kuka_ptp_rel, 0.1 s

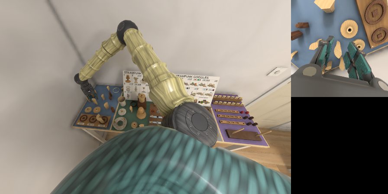R joints 104 29 44 89 -72 -51 -120, 812 -174 128, 0 3 -100, 21 98 3, 39. Torso joints 807. Base. Camera 97 -59 848, 38 -47 -79, -78 -63 0

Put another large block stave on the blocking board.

PTP_REL {A1 -1.11, A2 0.20, A3 1.09, A4 -1.03, A5 -0.64, A6 -0.67, A7 -7.73}
SET_torso({t1 1.9})
